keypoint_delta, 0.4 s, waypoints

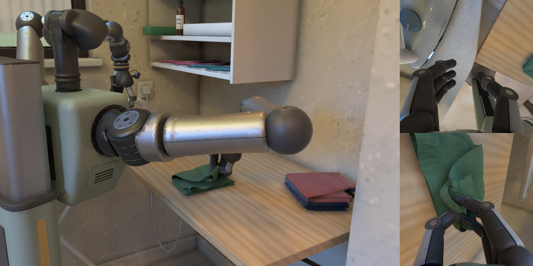R 65 433 1184, -34 76 56, -39 -65 64, 2, tips 0 -13 146, 23 -15 139, 0 7 145, -23 -10 139. L -294 284 1436, 3 100 3, 79 0 -61, 40, tips 0 30 145, 23 -28 147, 0 -28 147, -23 -28 147. Camera 499, 0 26 97, 100 -1 0

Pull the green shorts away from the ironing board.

R502506498498497503501503498t500505498i500500499m500494497r500499500 L499500500504500497497500503t500500499i500499500r500500500
